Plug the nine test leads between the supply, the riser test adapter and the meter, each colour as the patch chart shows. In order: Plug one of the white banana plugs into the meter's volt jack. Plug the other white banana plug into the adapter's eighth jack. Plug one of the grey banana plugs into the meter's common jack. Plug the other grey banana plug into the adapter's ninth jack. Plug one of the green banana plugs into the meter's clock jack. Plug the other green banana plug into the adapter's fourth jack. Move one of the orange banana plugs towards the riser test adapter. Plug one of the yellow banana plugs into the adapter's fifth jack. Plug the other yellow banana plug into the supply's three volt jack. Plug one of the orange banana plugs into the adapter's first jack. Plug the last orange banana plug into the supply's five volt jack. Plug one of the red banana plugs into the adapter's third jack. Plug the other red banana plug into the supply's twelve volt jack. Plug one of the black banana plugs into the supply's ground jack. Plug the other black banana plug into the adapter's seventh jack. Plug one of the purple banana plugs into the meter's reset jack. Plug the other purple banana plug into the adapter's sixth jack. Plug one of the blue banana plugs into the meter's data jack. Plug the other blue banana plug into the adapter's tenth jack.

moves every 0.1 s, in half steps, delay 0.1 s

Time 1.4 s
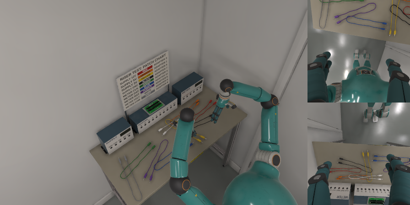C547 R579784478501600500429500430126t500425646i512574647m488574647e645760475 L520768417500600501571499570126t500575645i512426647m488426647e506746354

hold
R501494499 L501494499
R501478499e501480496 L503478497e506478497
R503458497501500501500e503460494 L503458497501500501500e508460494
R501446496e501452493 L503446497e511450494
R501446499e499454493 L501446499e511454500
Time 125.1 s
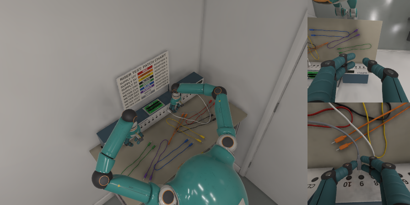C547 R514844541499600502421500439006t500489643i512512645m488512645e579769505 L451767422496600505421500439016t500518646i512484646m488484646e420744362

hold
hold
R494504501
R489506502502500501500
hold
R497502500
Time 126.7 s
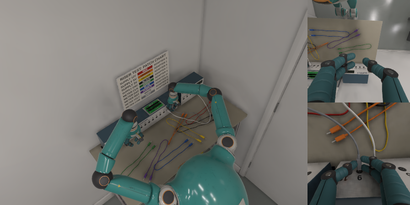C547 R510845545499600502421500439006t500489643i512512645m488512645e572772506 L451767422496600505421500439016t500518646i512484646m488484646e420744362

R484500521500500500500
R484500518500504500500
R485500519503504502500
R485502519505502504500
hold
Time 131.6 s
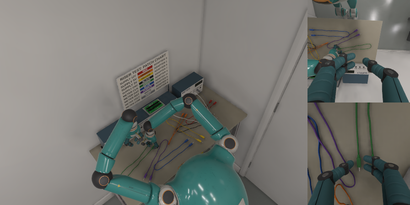C547 R469854469502600502424500565022t500480645i512519646m488519646e531759484 L451767422496600505421500439016t500518646i512484646m488484646e420744362

R507524508
R503516502
R502514501
R500508503
hold
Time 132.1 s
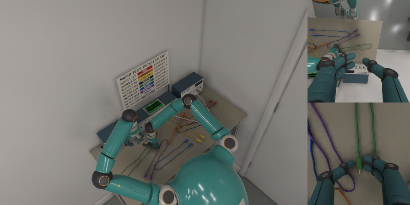C547 R470858470502600502424500565022t500480645i512519646m488519646e531760485 L451767422496600505421500439016t500518646i512484646m488484646e420744362

hold
R502508501t500503500i500497500m500496500
Rt500504500i500496500m500495500
hold
Rt500504500i500496500m500495500
Ri500496500m500495500
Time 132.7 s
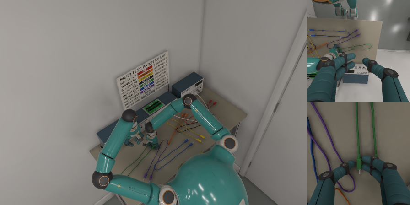C547 R470858470502600502424500565015t500482645i512515646m488514646e531760485 L451767422496600505421500439016t500518646i512484646m488484646e420744362

Rt500504500m500495500
Ri500496500m500495500
Rt500504500i500496500m500495500
Rt500499500m500501500
Rt500505498i500497499m500496498
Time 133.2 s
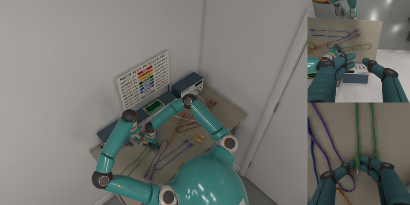C547 R470857470502600502424500565010t500484645i512511646m488509647e531760485 L451767422496600505421500439016t500518646i512484646m488484646e420744362

Rt500516493i500490495m500488494
Rt500525488i500483492m500481491
Rt500526486i500482491m500479490
Ri500482491
hold
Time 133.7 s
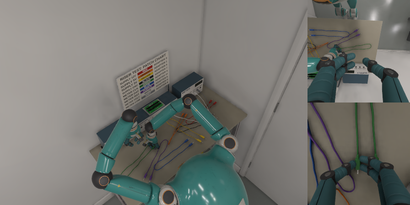C547 R470858470501600502424500565006t500486644i512510645m488508646e531760485 L451767422496600505421500439016t500518646i512484646m488484646e420744362

hold
Rt500524487
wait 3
R498502499
R488478486
R478444473
R479408474500496500500e507456478
R491388483501488498500e517450481
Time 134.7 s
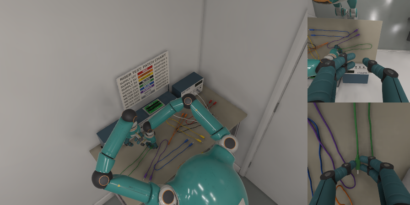C547 R467847466502600502424500565006t500486644i512510645m488508646e531755482 L450767422496600505421500439016t500518646i512484646m488484646e420744362

R511380498504466498500e534448491
R529382515508444496500e550450500
R541390521509432494500e558456506
R545400524509428494500e560464510
R545402524510426497500e566468512
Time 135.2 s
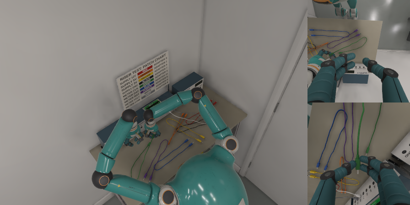C547 R474815469501600510402499519006t500486644i512510645m488508646e545742482 L451767422496600505421500439016t500518646i512484646m488484646e420744362

R546402525511426498500e570470510
R548404526513426500500e572476512
R546402525512426501500e570492520
R543396523512428504500e569502522
R540390523517434508500
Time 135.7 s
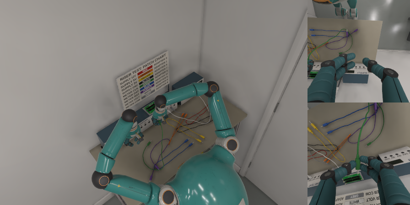C547 R487788476489598517413499451006t500486644i512510645m488508646e564738487 L451767422496600505421500439016t500518646i512484646m488484646e420744362

R529382517522448514500m500479489
R517378508524464518500
R503376500527480523500
R494376495529492527500
R489376494528498529500e497480480
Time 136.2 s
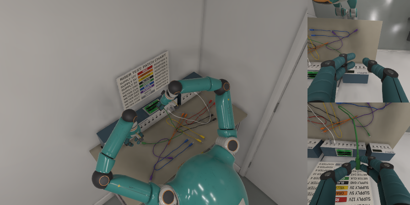C547 R490754479464587534432500427006t500486644i512510645m488508646e575732483 L451767422496600505421500439016t500518646i512484646m488484646e420744362

R488376493529500532500e492482481
R486378495529500532500e491480476
R489376494529500532500e488480473
R489378494530502530500e484482475
R488378493529502532500e481482475
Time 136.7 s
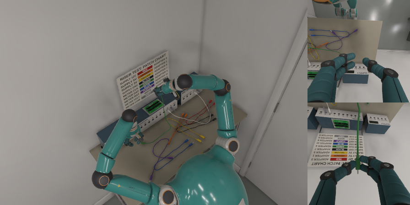C547 R486719478442561554432500427006t500486644i512510645m488508646e572727476 L451767422496600505421500439016t500518646i512484646m488484646e420744362

R488376493529500532500e481482475
R486380495530500530500e473486477
R485378496528500529500e465488473
R485378496525500529500e461488468
R486382495523500525500e457488465
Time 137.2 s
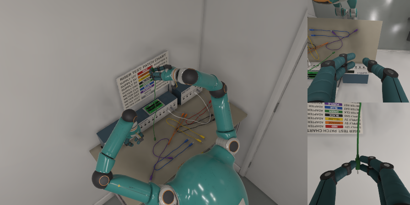C547 R482684477429528565432500427006t500486644i512510645m488508646e564723468 L451767422496600505421500439016t500518646i512484646m488484646e420744362

R485394496521500521500e456488462
R487414498517500518500e462490464
R490436500512502514500e467496470
R493464500508502509500
hold
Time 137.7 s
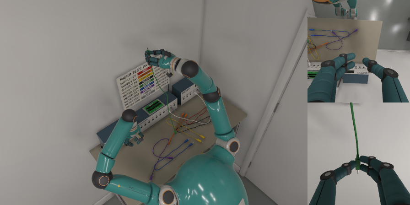C547 R479663476427509568432500427006t500486644i512510645m488508646e554720459 L451767422496600505421500439016t500518646i512484646m488484646e420744362

hold
hold
hold
R500500500
Rt500523488i500481491m500478488
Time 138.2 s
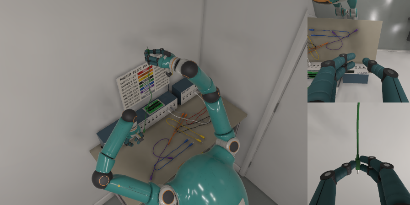C547 R479663476427508568432500427006t500486644i512510645m488508646e554720460 L451767422496600505421500439016t500518646i512484646m488484646e420744362

hold
hold
hold
hold
hold
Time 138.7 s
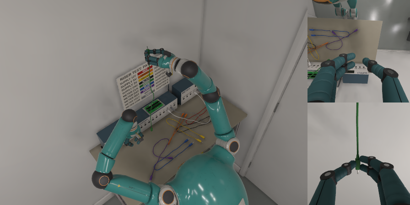C547 R479663476427508568432500427006t500486644i512510645m488508646e555720460 L451767422496600505421500439016t500518646i512484646m488484646e420744362

hold
hold
hold
hold
hold
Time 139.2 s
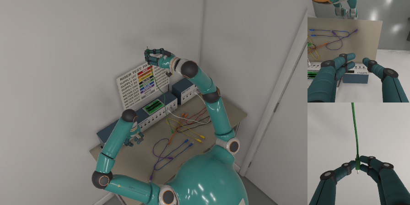C547 R479663476427508568432500427006t500486644i512510645m488508646e555720460 L451767422496600505421500439016t500518646i512484646m488484646e420744362

hold
hold
hold
hold
hold
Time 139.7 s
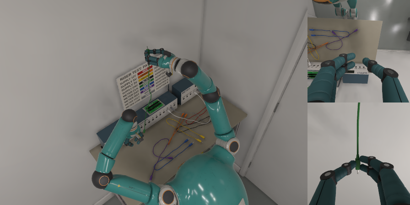C547 R479663476427508568432500427006t500486644i512510645m488508646e555720460 L451767422496600505421500439016t500518646i512484646m488484646e420744362

hold
hold
hold
hold
hold
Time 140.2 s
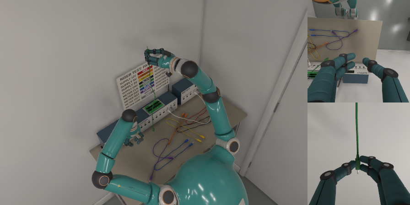C547 R479663476427508568432500427006t500486644i512510645m488508646e555720460 L451767422496600505421500439016t500518646i512484646m488484646e420744362

hold
hold
hold
hold
hold
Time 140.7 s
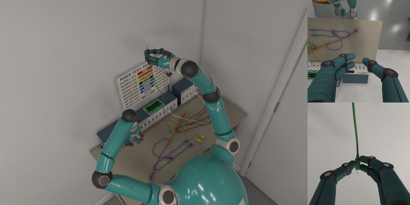C547 R479663476427508568432500427006t500486644i512510645m488508646e555720460 L451767422496600505421500439016t500518646i512484646m488484646e420744362

hold
hold
hold
hold
hold
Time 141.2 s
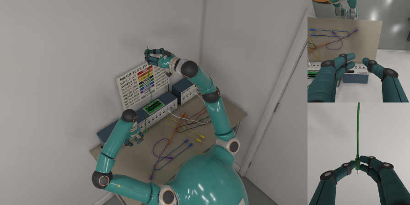C547 R479663476427508568432500427006t500486644i512510645m488508646e555720460 L451767422496600505421500439016t500518646i512484646m488484646e420744362

hold
hold
hold
hold
hold
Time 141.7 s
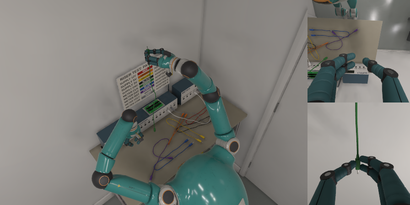C547 R479663476427508568432500427006t500486644i512510645m488508646e555720460 L451767422496600505421500439016t500518646i512484646m488484646e420744362

hold
hold
hold
hold
hold
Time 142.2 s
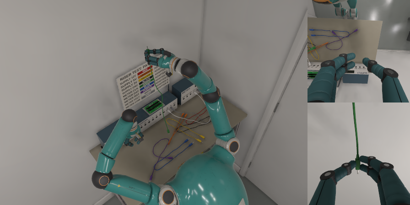C547 R479663476427508568432500427006t500486644i512510645m488508646e555720460 L451767422496600505421500439016t500518646i512484646m488484646e420744362

hold
hold
hold
hold
hold
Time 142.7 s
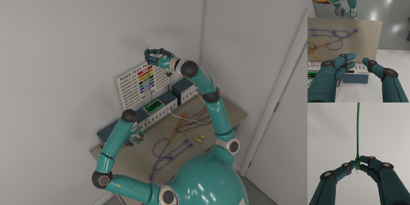C547 R479663476427508568432500427006t500486644i512510645m488508646e555720460 L451767422496600505421500439016t500518646i512484646m488484646e420744362

hold
hold
hold
hold
hold
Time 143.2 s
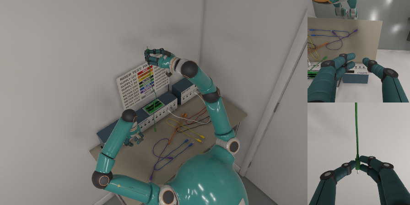C547 R479663476427508568432500427006t500486644i512510645m488508646e555720460 L451767422496600505421500439016t500518646i512484646m488484646e420744362

hold
hold
hold
hold
hold
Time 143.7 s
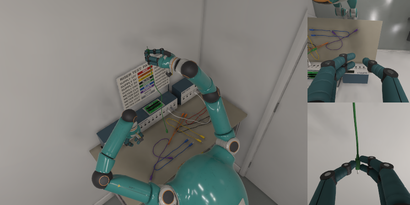C547 R479663476427508568432500427006t500486644i512510645m488508646e555720460 L451767422496600505421500439016t500518646i512484646m488484646e420744362

hold
hold
hold
hold
hold
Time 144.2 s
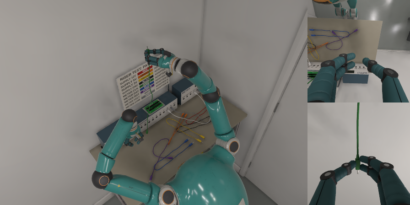C547 R479663476427508568432500427006t500486644i512510645m488508646e555720460 L451767422496600505421500439016t500518646i512484646m488484646e420744362

hold
hold
hold
hold
hold
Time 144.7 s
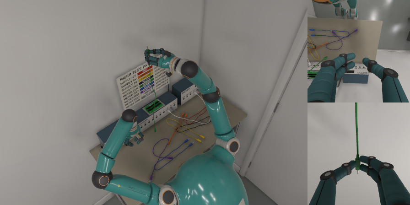C547 R479663476427508568432500427006t500486644i512510645m488508646e555720460 L451767422496600505421500439016t500518646i512484646m488484646e420744362

hold
Rt500523489i500481490m500477487
hold
hold
hold
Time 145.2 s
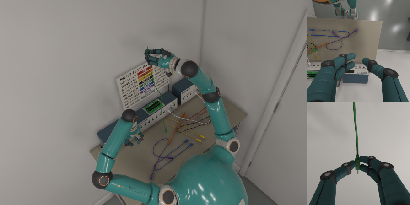C547 R479663476427508568432500427006t500486644i512509645m488508646e555720460 L451767422496600505421500439016t500518646i512484646m488484646e420744362

hold
hold
hold
hold
hold
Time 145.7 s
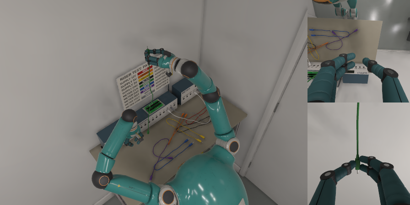C547 R479663476427508568432500427006t500486644i512509645m488508646e555720460 L451767422496600505421500439016t500518646i512484646m488484646e420744362

hold
hold
hold
hold
hold
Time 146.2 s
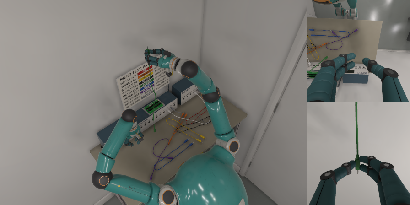C547 R479663476427508568432500427006t500486644i512509645m488508646e555720460 L451767422496600505421500439016t500518646i512484646m488484646e420744362

hold
hold
hold
hold
hold
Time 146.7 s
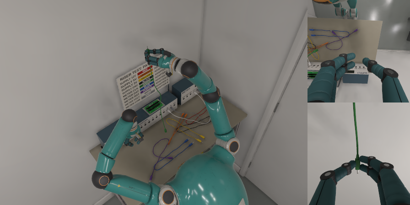C547 R479663476427508568432500427006t500486644i512509645m488508646e555720460 L451767422496600505421500439016t500518646i512484646m488484646e420744362

hold
hold
hold
hold
hold
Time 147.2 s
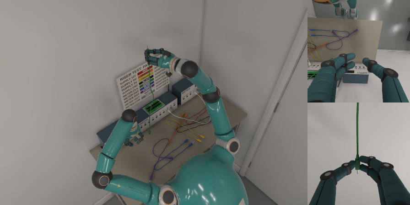C547 R479663476427508568432500427006t500486644i512509645m488508646e555720460 L451767422496600505421500439016t500518646i512484646m488484646e420744362

hold
hold
hold
hold
hold
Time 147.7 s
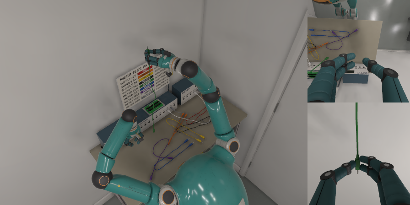C547 R479663476427508568432500427006t500486644i512509645m488508646e555720460 L451767422496600505421500439016t500518646i512484646m488484646e420744362

hold
hold
hold
hold
hold
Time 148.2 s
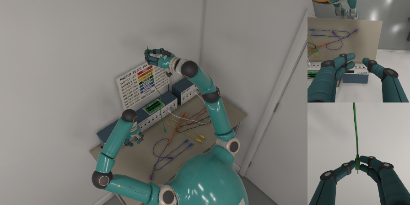C547 R479663476427508568432500427006t500486644i512509645m488508646e555720460 L451767422496600505421500439016t500518646i512484646m488484646e420744362

hold
hold
hold
hold
hold
